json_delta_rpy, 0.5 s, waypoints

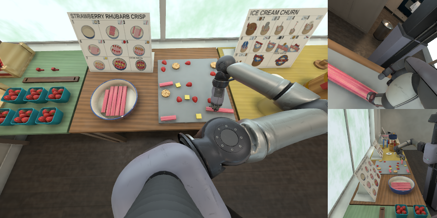R 197 -367 73, -9 -16 -98, -75 66 -4, 18, tips 13 18 104, 13 62 106, 6 36 62, -8 34 55. Base. Head -26 67. Camera 102 -28 580, 35 -17 -92, -44 -90 0

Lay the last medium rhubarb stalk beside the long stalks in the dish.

{"arm": {"position": {"x": -21.9, "y": -36.1, "z": -20.0}, "rotation": {"roll": 2.3, "pitch": 1.4, "yaw": 9.6}, "thumb": {"thumb_x": 0.0, "thumb_y": 0.1, "thumb_z": 0.0}, "middle": {"middle_x": 0.0, "middle_y": 0.0, "middle_z": 0.1}, "ring": {"ring_x": 0.0, "ring_y": 0.4, "ring_z": -0.3}}, "base": {"forward": -0.1, "left": -0.1, "turn_left": 0.0}, "head": {"pan": 0.0, "tilt": -0.1}}
